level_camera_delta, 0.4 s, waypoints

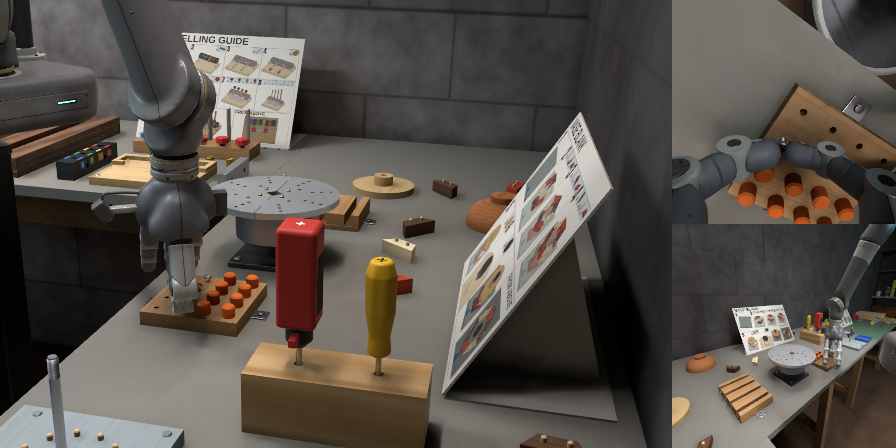R -197 444 955, -1 100 4, -30 -4 95, 3, tips 0 -15 158, 30 117 163, 0 11 160, -30 114 166. Camera 478, 1 33 95, 100 -3 0

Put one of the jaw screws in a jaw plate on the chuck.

R510450520500500500497t500507497i500487509m500492495r500492505
